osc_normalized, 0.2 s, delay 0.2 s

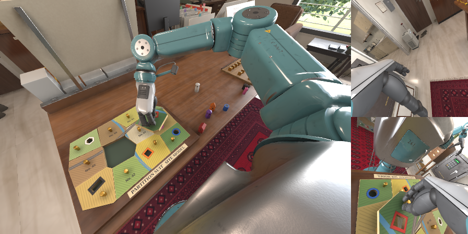R 452 -142 93, -1 -1 -100, -66 75 0, 4, tips 15 37 124, 24 54 125, 6 56 125. L 95 539 309, 0 0 -100, -78 -63 0, 96, tips 15 12 123, 21 -106 124, 4 -106 125. Base. Head -39 52. Camera 199 -48 436, 48 -39 -78, -63 -78 0

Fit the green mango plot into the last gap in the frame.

[-0.006, 0.301, -0.003, 0.000, -0.003, -0.284, 1.00, 0.000, 0.000, 0.000, 0.000, 0.000, 0.000, 0.000, 0.000, 0.000, 0.000, 0.000, 0.000, 0.000, 0.000, 0.000, -1.00, 0.000, 0.000, 0.000, 0.000, 0.000, 0.000, 0.000, 0.000, 0.000, 0.000, 0.000, 0.000, 0.000, 0.000]
